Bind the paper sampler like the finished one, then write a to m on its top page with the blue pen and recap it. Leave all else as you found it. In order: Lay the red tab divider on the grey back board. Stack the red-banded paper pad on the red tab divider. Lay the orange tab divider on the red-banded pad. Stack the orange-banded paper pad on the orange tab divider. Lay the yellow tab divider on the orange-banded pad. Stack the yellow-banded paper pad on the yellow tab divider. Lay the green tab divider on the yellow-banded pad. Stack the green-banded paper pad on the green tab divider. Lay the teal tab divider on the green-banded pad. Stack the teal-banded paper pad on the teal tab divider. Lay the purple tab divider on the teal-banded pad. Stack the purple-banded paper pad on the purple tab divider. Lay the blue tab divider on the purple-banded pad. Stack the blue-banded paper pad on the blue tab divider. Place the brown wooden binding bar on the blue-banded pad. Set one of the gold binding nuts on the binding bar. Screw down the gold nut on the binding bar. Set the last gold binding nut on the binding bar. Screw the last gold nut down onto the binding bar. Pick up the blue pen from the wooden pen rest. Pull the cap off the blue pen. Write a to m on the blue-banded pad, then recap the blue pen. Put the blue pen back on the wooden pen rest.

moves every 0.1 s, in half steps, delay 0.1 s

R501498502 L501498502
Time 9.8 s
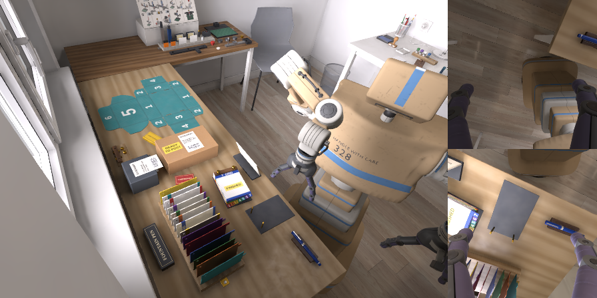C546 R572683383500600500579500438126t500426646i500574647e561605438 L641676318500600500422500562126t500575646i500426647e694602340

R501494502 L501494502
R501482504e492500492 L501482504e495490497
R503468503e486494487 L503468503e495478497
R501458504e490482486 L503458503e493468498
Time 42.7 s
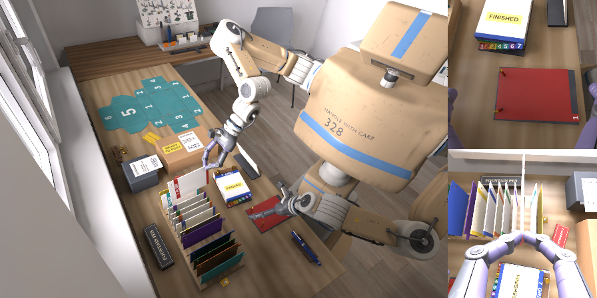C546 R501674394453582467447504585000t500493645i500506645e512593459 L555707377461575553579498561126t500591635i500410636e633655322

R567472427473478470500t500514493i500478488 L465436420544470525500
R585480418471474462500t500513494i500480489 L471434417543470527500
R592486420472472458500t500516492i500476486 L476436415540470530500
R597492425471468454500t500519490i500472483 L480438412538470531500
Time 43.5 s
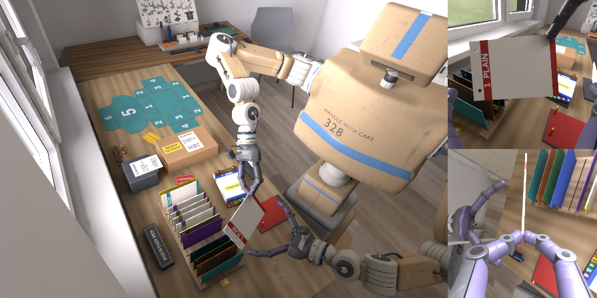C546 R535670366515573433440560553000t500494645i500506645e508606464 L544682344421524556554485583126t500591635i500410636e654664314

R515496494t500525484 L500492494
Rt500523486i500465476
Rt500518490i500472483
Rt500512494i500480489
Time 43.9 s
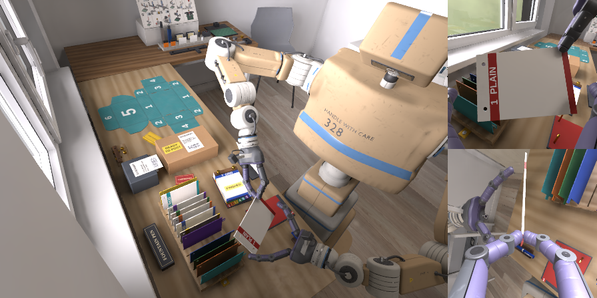C546 R538669364521570432442565549000t500494645i500506645e507609464 L543681342419520555552485584126t500591635i500410636e656665315

Rt500511495i500482491 L502498501
R501500502
L503498503
hold
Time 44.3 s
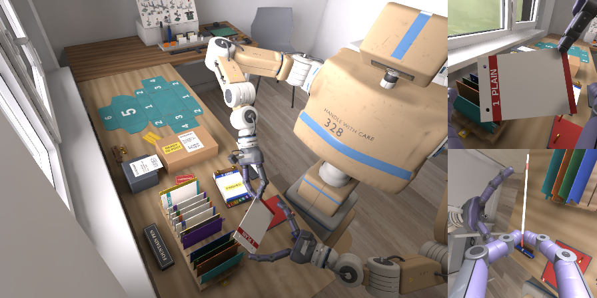C546 R538670364521570432442565548000t500493646i500506646e507609464 L543681342419520555552485584126t500591635i500410636e656666315

hold
hold
L493504510506500500500
L483512519512500499500
L472516526513500496500
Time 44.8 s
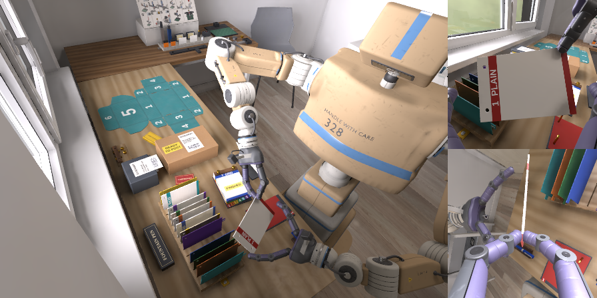C546 R538670364521570432442565549000t500493646i500506646e507610464 L543681343419519555553483583126t500591635i500410636e655666315

L465518531513500496500
L470512527508500500500
L481504520
L491500511
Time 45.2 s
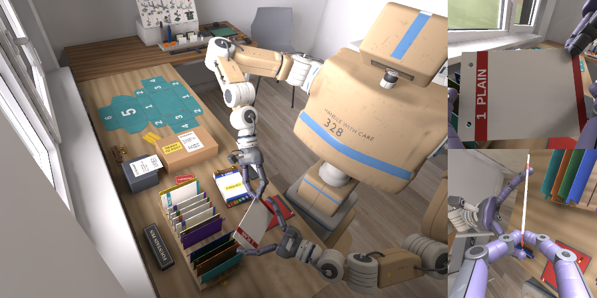C546 R538670364521570432442565549000t500493646i500506646e507610464 L536685349419515557553475581126t500591635i500410636e648667320

L499498502
hold
Lt500496503i500506504
Lt500490507i500512508
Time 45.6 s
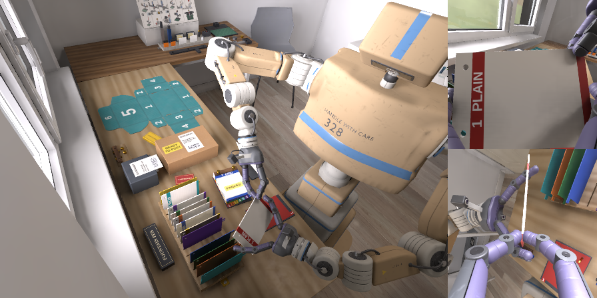C546 R538670364521570432442565548000t500493646i500506646e507610464 L534686350419515557552475581126t500591635i500410636e646667321

Lt500490507
Lt500490507i500511507
Lt500502499i500502501
Lt500499500i500507503
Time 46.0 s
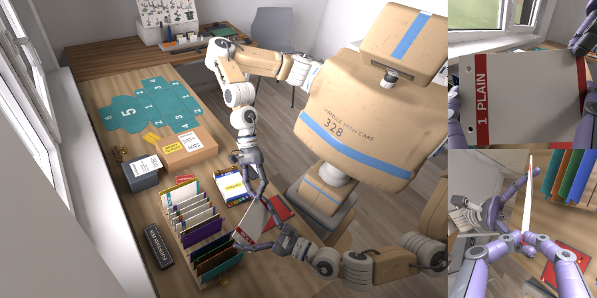C546 R538670364521570432442565549000t500493646i500506646e507610464 L534686350419515557552475581126t500583641i500416641e646667321

Lt500496501i500513505
Lt500494502i500512504
Lt500492504i500513505
Li500511505
L503496503500500500500
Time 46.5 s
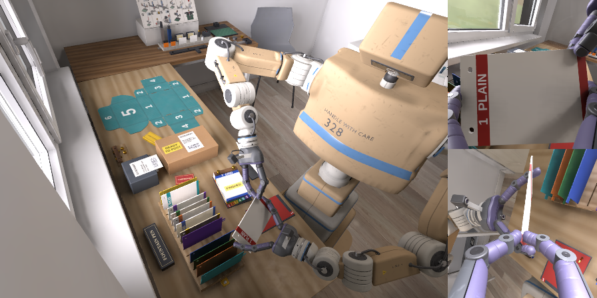C546 R538670364521570432442565548000t500493646i500506646e507610464 L534686350419515557552475581126t500583640i500419642e646667321

Li500512505
hold
hold
Lt500486506i500525509
Lt500474508i500543509
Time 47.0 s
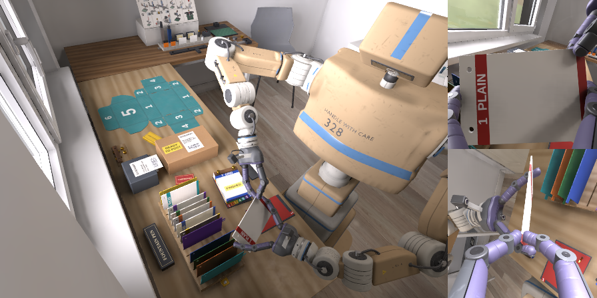C546 R538670364521570432442565548000t500493646i500506646e507610464 L534686350419515557552475581126t500583641i500418642e646667321

Lt500469509i500552509
hold
Lt500470508i500551508
hold
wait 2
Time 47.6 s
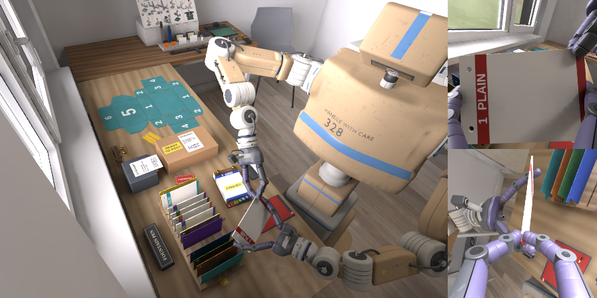C546 R538670364521570432442565549000t500493646i500506646e507610464 L534685350419515557552475581126t500580642i500420642e646667321

L504496499
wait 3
Rt500507497i500491496
Rt500500499i500499500
Rt500498500i500502500
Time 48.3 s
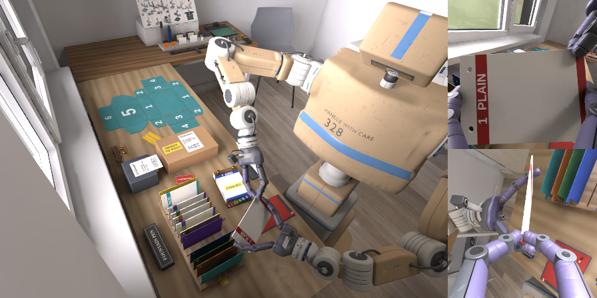C546 R538670364521570432442565548000t500492646i500507646e507610464 L534685350419515557552475581126t500580642i500420642e646667321

Rt500496500i500504500
Rt500494500i500507500
Rt500494500i500507501
Rt500496500
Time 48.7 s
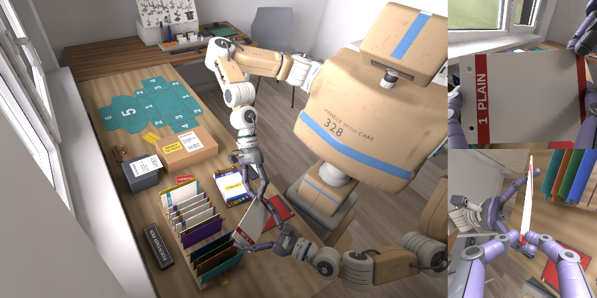C546 R538670364521570432442565548008t500487646i500511646e507610464 L534685350419515557552475581126t500580642i500420642e646667321

Rt500499500
Ri500501500
hold
R502492506
R500484515
R487472527 L510502507495504495500
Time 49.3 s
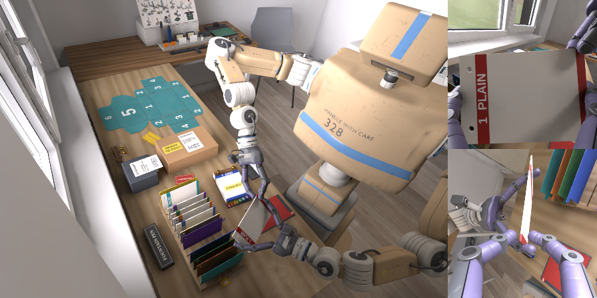C546 R538669364521570432442565548014t500484646i500515646e507609465 L534685350419515557552475581126t500580642i500420642e646667321

R467460536 L525514522485512490500
R456456537 L544526540474520482500
R455462531 L560536552464528475500
R470476519 L570540557457530473500
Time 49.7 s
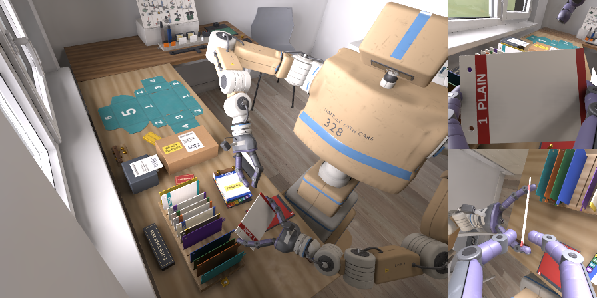C546 R531662371521570431442565548014t500484646i500515646e508607474 L539689355425527561557479579126t500580642i500420642e647665319

R488488508 L579546559453532472500e484462481
L583546558453532474500
R502498499 L587546559454534476500
L591546560454534477500
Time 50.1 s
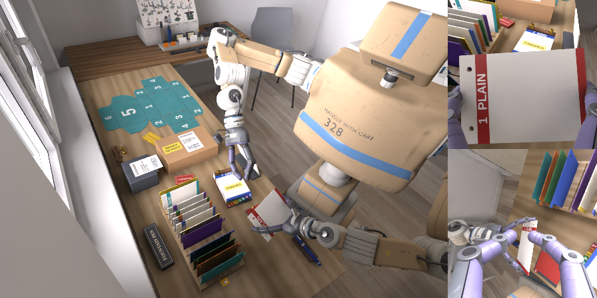C546 R527660374521570432442565548014t500484646i500515646e508607477 L558702369452565559573493568126t500580642i500420642e644658316

L595546557455532479500
L579544544463526485500
L548540524477516492500
L522528511491508496500
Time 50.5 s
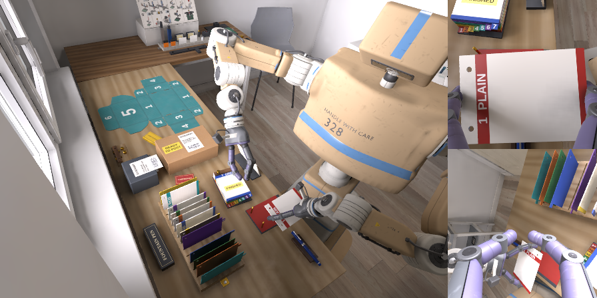C546 R527660374521570432442565548014t500484646i500515646e508607477 L575712379471584545585501553126t500580641i500420642e639657318

L507512504
Li500552508
L502496501
hold
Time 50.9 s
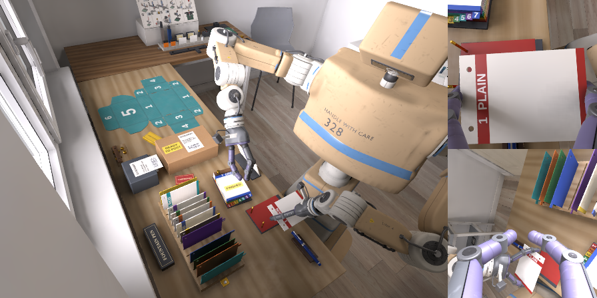C546 R527660374521570432442565548014t500484646i500515646e508607477 L577716380474586543587502550126t500580641i500420642e638658319

L494496510498500499500e479482506
L480496526490502494500e450466520
L464498533488502493500e430460540
L447498527488502495500
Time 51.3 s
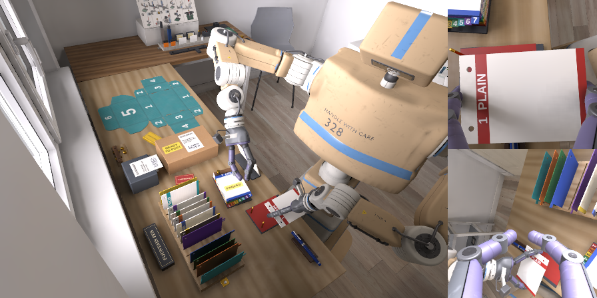C546 R527660374521570432442565548014t500484646i500515646e508607477 L574716383476589539587501549126t500580641i500420642e633655321

L444500514491500496500
L452504501493500498500
L467508495
L484510494
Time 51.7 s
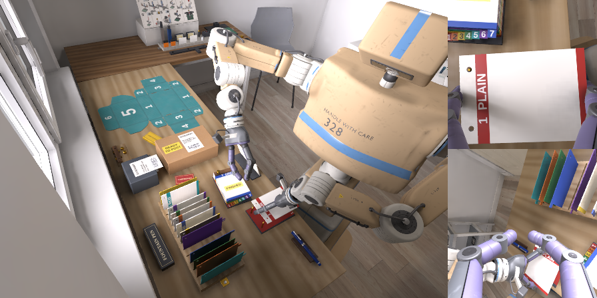C546 R527660374521570432442565548014t500484646i500515646e508607477 L562718385480592534588501548126t500580641i500420642e620648333

L495510497
L500510500
L502508499
L504508499
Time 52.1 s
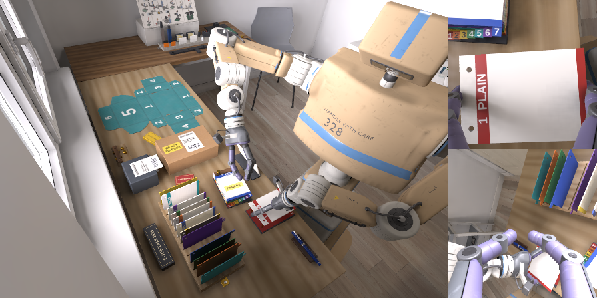C546 R527660374521570432442565548014t500484646i500515646e508607477 L561720385479592534587502548126t500580641i500420642e620649334

L504510499
L504510501
L502506501
hold
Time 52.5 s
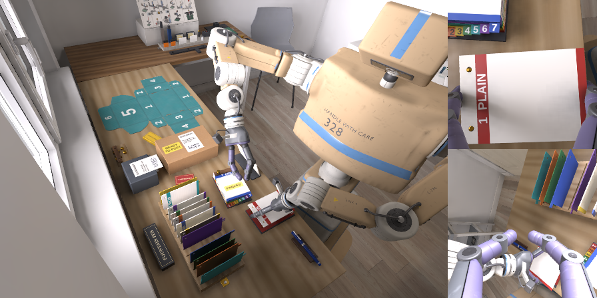C546 R527660374521570432442565548014t500484646i500515646e508607477 L561723385479592534587502549126t500580641i500420642e620650334

hold
hold
L504504499
L504508499t500478507i500539509
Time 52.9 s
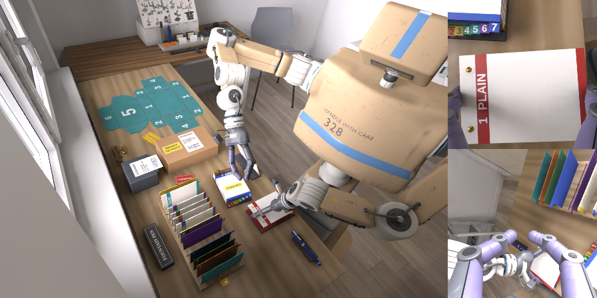C546 R527660374521570432442565548014t500484646i500515646e508607477 L561723385479592534587502549126t500580641i500420642e620650334

L504510499498498501500t500493503i500513505
L504514499t500501500i500499500
Lt500503498i500497498
Lt500504497i500496497
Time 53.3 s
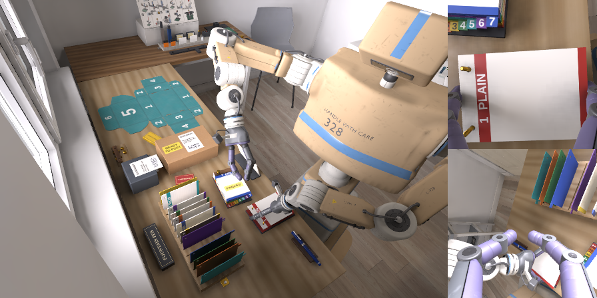C546 R527660374521570432442565548014t500484646i500515646e508607477 L561726385479592533587502549126t500583640i500418641e621652335

Lt500509493i500491493
Li500490493
Lt500504497i500495497
L502494501t500500501i500499500
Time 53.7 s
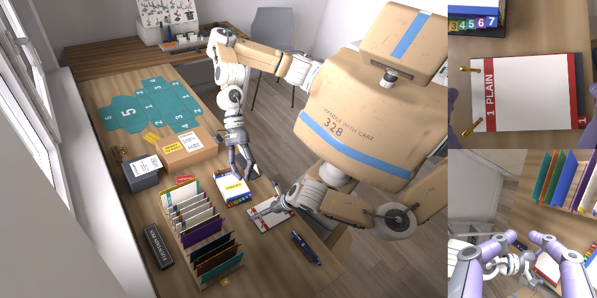C546 R527660374521570432442565548014t500484646i500515646e508607477 L561726385479592533587502549126t500592634i500409635e621652335

L502480501
L502462499
L493446498505496505500
L481438497511488511500
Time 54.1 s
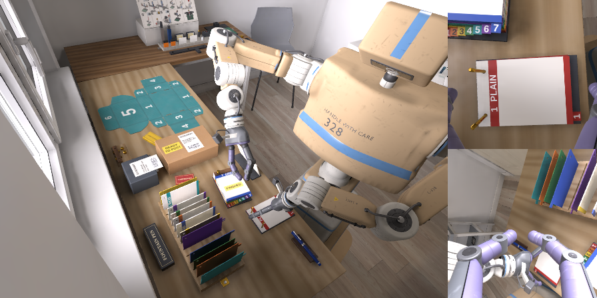C546 R527660374521570432442565548014t500484646i500515646e508607477 L560720385478592533587503550126t500591635i500410636e621650334

L465450495522480521500
L452464493529472531500e547534462
L447466490532466535500
L448462492532464535500
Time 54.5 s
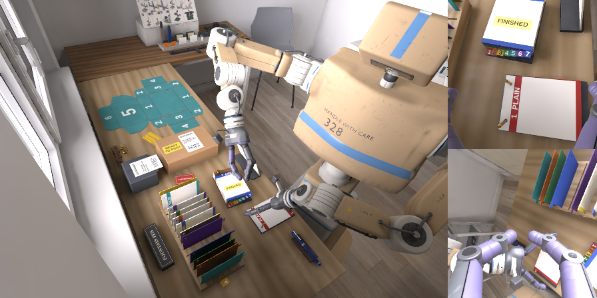C546 R527660374521570432442565548014t500484646i500515646e508607477 L551710384457579543576507565126t500591635i500410636e627652327

L450460491531462535500
L455456488530460533500
L462456482529456531500
R504498499500502500500t500501500 L470460475530456527500
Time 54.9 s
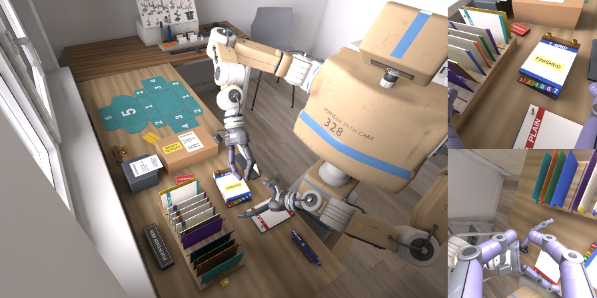C546 R527660374521570432442565548014t500484646i500515646e508607477 L539701381428556541552505585126t500591636i500410636e638664325

R503500495500510492500t500505498i500493497 L478464465532454524500e545552521
R503502487499518482500t500503500i500497500 L486468456531452522500e544548523
R503506481498528471500t500506498i500491497 L496468449531452521500
R505508474498536463500t500511495i500485493 L504466441532452518500
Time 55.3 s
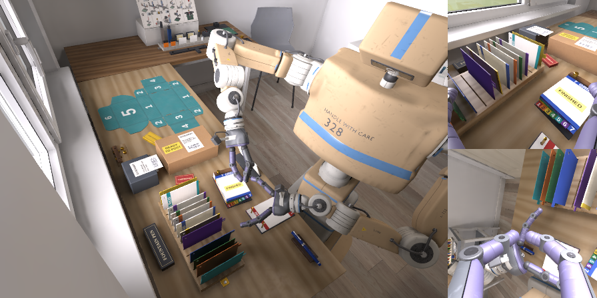C546 R527660372521567429453571553007t500488645i500511645e508608477 L534693372409535523521490597126t500591636i500410636e647675329

R505508472497540459500t500502499i500498499 L517466435534454518500
R503510472497540459500t500496502i500506503e495520491 L529462434534454519500
R503510474496540457500 L541460430534456519500
R505510474494540458500 L552458425535456521500e546528531
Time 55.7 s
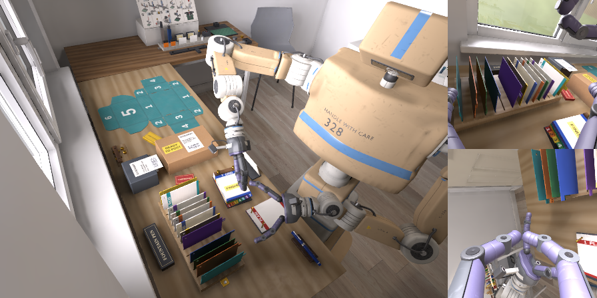C546 R527663365519560422495579560003t500490645i500509645e507613475 L538685357402520497490466593126t500591636i500410636e657683336

R503510474494538458500 L562458425536458523500e545526529
R503508474496538455500 L568456425536460523500e545524533
R502508477496538455500 L573456428536462523500e543522536
R502508477494538458500 L574458432534464524500e537518535
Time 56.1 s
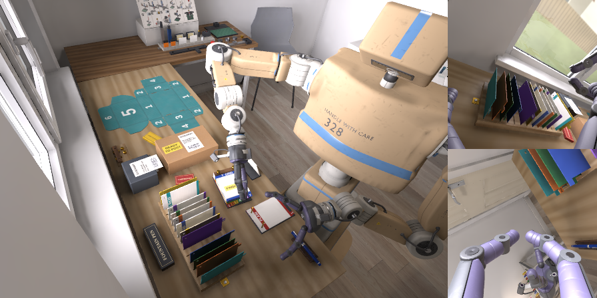C546 R527665359514552416538575553007t500488646i500512646e506618473 L551676340404509472473440575126t500591636i500410636e668689342

R502510477494538456500 L564466445527470522500e527512530
R504510478493536454500 L547474460519478516500
R502510479493536454500 L526486480511488509500
R500508479493536454500 L511492495
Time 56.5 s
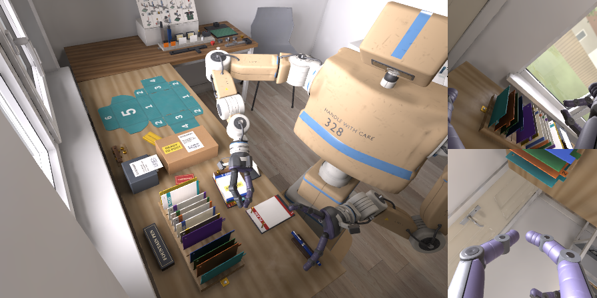C546 R527668354507545411574558535008t500488646i500512646e506624470 L563669329410503456469424557126t500591636i500410636e675691347

R501508481491534455500 L502496499
R503508481491536455500
R503508482491534455500
R503508482490534455500
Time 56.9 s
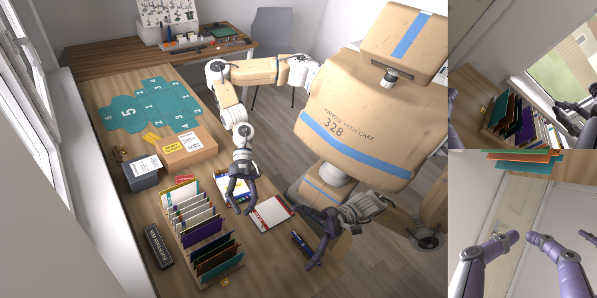C546 R526670350498540408595528510008t500488646i500512646e506631466 L564669329411503455469423556126t500591636i500410636e675692348

R501508483490534455500e506528478
R502510485490534455500e506528478
R503510487488534456500e509532479
R501508487488532456500e511534480
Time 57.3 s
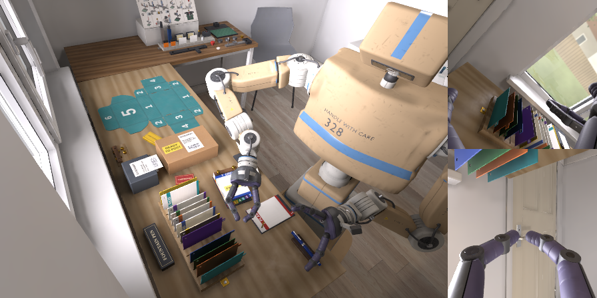C546 R526673346487536407598493483008t500488646i500512646e508638462 L564669329411503455469423556126t500591636i500410636e675692348

R501508487487532454500
R503508489487532454500
R504508491486534456500
R504508491486534456500
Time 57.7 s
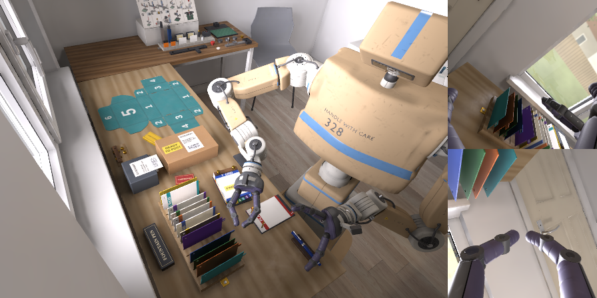C546 R526676343475533409579454461008t500488646i500512646e511648457 L564669329411503455469423556126t500591636i500410636e675692348

R504508491484532457500
R504508491483534455500
R502508493484534457500e522534475
R505508495481534455500e524532473
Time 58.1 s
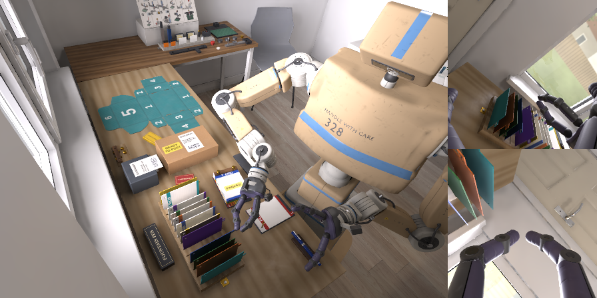C546 R526678341465533413552429452008t500488646i500512646e515654454 L564669329411503455469423556126t500591636i500410636e675692348

R505508496480534458500
R505508496480534458500
R505508496480534458500
R503508497480536458500
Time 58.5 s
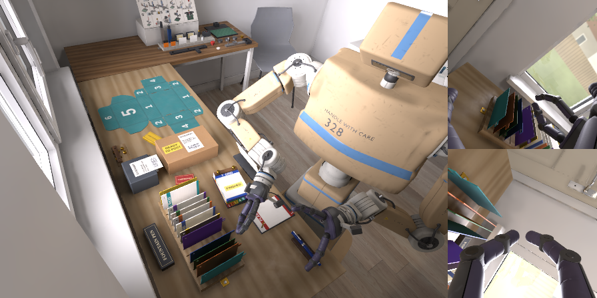C546 R526680340455535418513411455008t500488646i500512646e521661448 L564669329411503455469423556126t500591636i500410636e675692348

R506508498480536458500
R506508500478536458500
R507508502479536460500e523498456
R506508500479536460500e523492454
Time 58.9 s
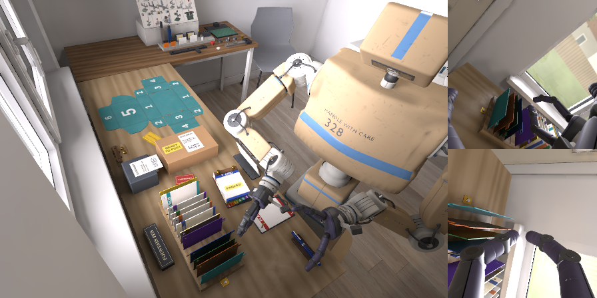C546 R527683340446539425473408471008t500488646i500512646e527665440 L564669329411503455469423556126t500591636i500410636e675692348

R509508502479536460500 L502498501
R509508504477538461500
R509506504477538463500e510474456
R509508504477538463500e505470465
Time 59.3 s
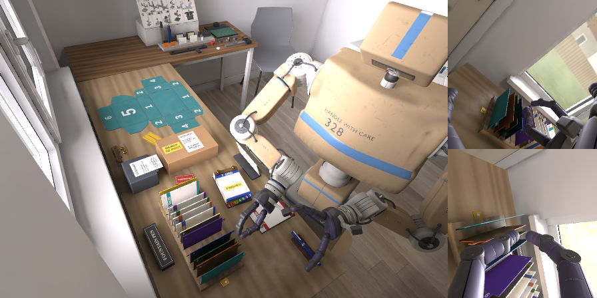C546 R528685340440545434442419498008t500488646i500512646e532663430 L564669329411503455470423556126t500591636i500410636e675692348

R508506506477538463500e505478474
R510506507477540461500e509490481
R512508507477540463500e514498484
R512510507477540463500e519504484
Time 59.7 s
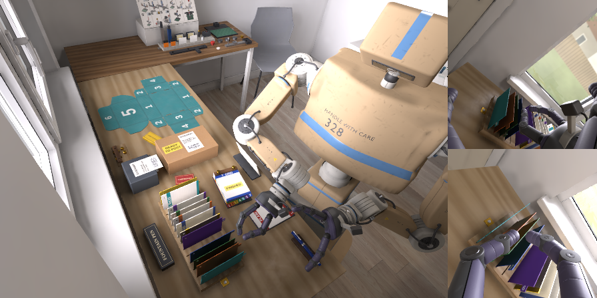C546 R530688341435553445425444534008t500488646i500512646e534656422 L564669329411503455470423556126t500591636i500410636e675692348

R513510509478540465500e521508486
R513510509478538467500
R510504506486522479500
hold
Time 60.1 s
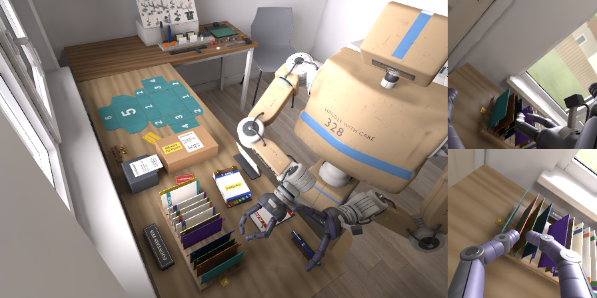C546 R532691343436560453426467559008t500488646i500512646e537657420 L564669329411502455470423556126t500591636i500410636e675692348

hold
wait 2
R501496504
R499494504 L499496504
hold
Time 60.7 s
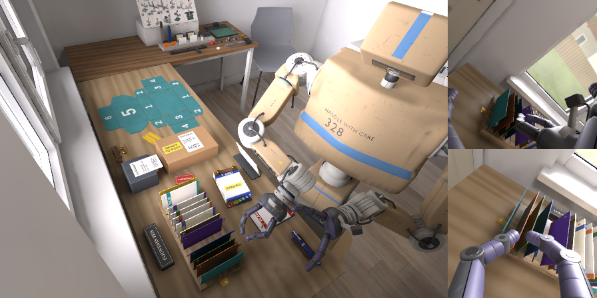C546 R532691343436561453426468560008t500488646i500512646e537657420 L564669329411503455470423556126t500591636i500410636e675692348

hold
hold
R508504506490518486500
R513512509482536472500e518510491 L498500501
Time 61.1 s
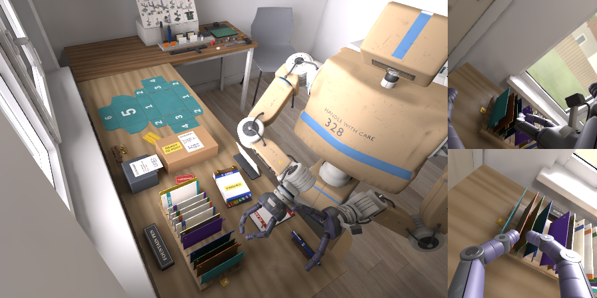C546 R532691343436561453426468560008t500488646i500512646e537657420 L564669329411503455470423556126t500591636i500410636e675692349

R515514508478544467500e521516494 L481506491
R513516509479542469500e522518496 L459512480
R502518501485530477500e523524500 L450514477
R491520496492516488500e524528504 L453514480
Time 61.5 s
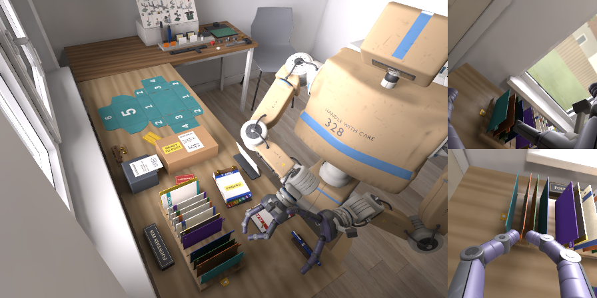C546 R534694344438569462443494582008t500488646i500512646e541659418 L559671326411502455470423556126t500591636i500410636e672691347

R492512500497506497500 L472506489
R499502502 L493500498
hold
hold
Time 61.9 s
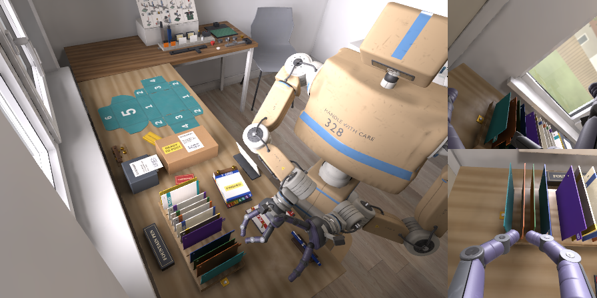C546 R533698344439571464449500586008t500488646i500512646e543662418 L552673323411502455470423556126t500591636i500410636e667690345

R495502497
R488510493
R481518491498500501500
R476522490
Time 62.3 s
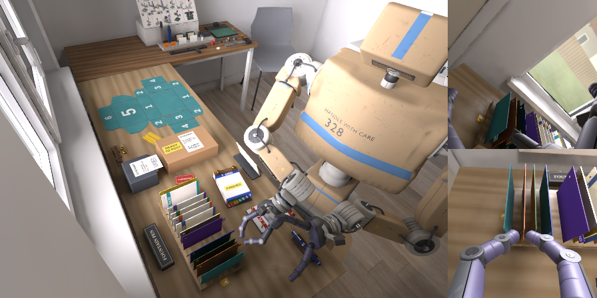C546 R531699343439571464449500586008t500488646i500512646e545664419 L553673323411503455470423556126t500591636i500410636e667690345

R481518493
R489510497t500504500i500496500
hold
Rt500504500i500496500
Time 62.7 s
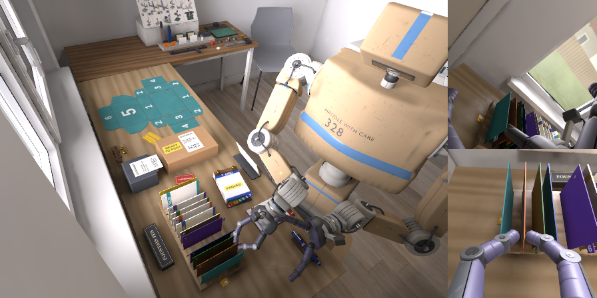C546 R527703340439571464449500586006t500488646i500511646e550669420 L553673323411503455470423556126t500591636i500410636e667690345

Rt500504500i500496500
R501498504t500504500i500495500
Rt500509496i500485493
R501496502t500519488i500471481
